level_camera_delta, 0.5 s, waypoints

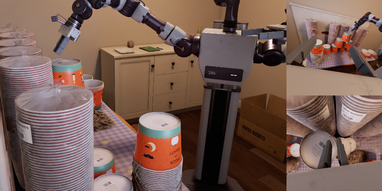R -377 286 1227, -50 82 -29, -59 -7 80, 16. L 411 153 1057, -98 7 -19, -18 5 98, 104. Camera 1444, 1 36 93, 100 -3 0

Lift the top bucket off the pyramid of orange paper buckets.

R501524503500500501500 L501500500500500500500
